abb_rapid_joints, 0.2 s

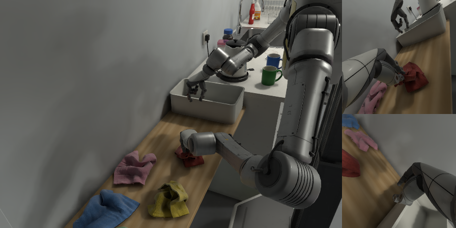R joints 29 39 -66 124 9 -76 62, 500 -80 163, 0 0 -100, 94 35 0, 17, tips 15 28 134, 16 75 136, 7 47 80, -11 44 71. L joints -1 59 -49 121 29 -17 7, 428 217 96, 19 -24 -95, -59 75 -31, 0, tips 17 -43 134, 27 -55 136, 5 -54 135, -11 -52 132. Torso joints 926. Camera 139 1014 818, 35 -77 -54, -92 -38 -6
T_ROB_R: MoveAbsJ [28.8,39.1,-66.1,124.0,9.3,-76.0,61.9], vmax, fine, tool0;
T_ROB_R: g_MoveTo 17.2;
T_ROB_R: Set_thumb [14.8,27.7,134.2];
T_ROB_R: Set_index [16.4,75.1,136.1];
T_ROB_R: Set_middle [6.7,47.1,80.5];
T_ROB_R: Set_ring [-10.9,43.7,71.2];
T_ROB_L: MoveAbsJ [-1.0,59.1,-49.0,120.5,28.9,-17.3,7.0], vmax, fine, tool0;
T_ROB_L: g_MoveTo 0.0;
T_ROB_L: Set_thumb [17.3,-43.2,134.0];
T_ROB_L: Set_index [26.5,-55.0,136.0];
T_ROB_L: Set_middle [5.0,-54.0,134.9];
T_ROB_L: Set_ring [-11.1,-51.8,131.6];
Set_torso [926.1];

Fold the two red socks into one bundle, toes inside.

T_ROB_R: g_MoveTo 17.6;
T_ROB_R: Set_thumb [14.7,27.9,134.2];
T_ROB_R: Set_index [16.0,75.5,136.0];
T_ROB_R: Set_middle [6.7,47.1,79.7];
T_ROB_R: Set_ring [-11.0,43.7,71.3];
T_ROB_L: MoveAbsJ [-1.1,59.6,-49.5,120.4,29.2,-16.0,6.5], vmax, fine, tool0;
T_ROB_L: Set_thumb [21.6,-76.1,117.8];
T_ROB_L: Set_index [19.7,-34.8,126.2];
T_ROB_L: Set_middle [5.3,-45.4,130.3];
T_ROB_L: Set_ring [-11.1,-51.7,131.6];
